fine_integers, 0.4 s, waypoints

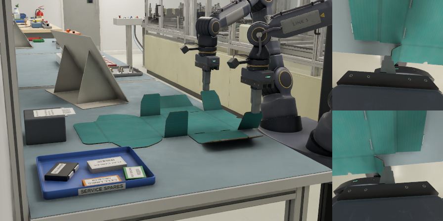R 357 -205 78, 0 -1 -100, -2 -100 1, 0. L 362 139 78, 0 0 -100, -1 -100 0, 0. Base. Camera 1065 1224 397, -35 -90 -25, -93 36 0
35748,-20510,7820,31344,-271,18,0,36168,13939,7773,-31371,189,59,0,0,0,0

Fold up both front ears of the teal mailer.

35964,-15795,8163,33010,-300,47,49,36214,9161,8151,-32949,182,75,0,2,-3,1
